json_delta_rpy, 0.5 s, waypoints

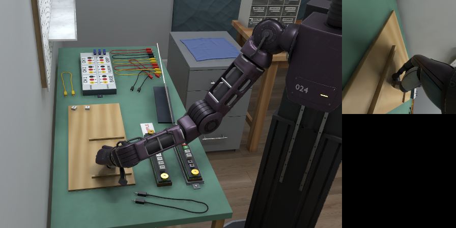R 358 -535 21, -60 -23 -77, 35 -94 0, 5, tips 13 25 104, 14 50 105, 6 37 56, -8 34 51, -17 33 46. Base. Camera 1137 135 896, -73 -42 -54, -54 84 7

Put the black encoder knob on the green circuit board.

{"arm": {"position": {"x": 0.0, "y": 0.0, "z": 7.9}, "rotation": {"roll": 0.9, "pitch": -1.3, "yaw": 0.0}, "grip": 0.00, "thumb": {"thumb_x": 1.5, "thumb_y": 15.8, "thumb_z": -5.5}, "index": {"index_x": 2.2, "index_y": -14.3, "index_z": -5.2}, "middle": {"middle_x": 0.0, "middle_y": 1.0, "middle_z": -3.9}, "ring": {"ring_x": 0.1, "ring_y": 0.9, "ring_z": -3.3}, "little": {"little_x": -0.2, "little_y": 1.0, "little_z": -2.2}}}
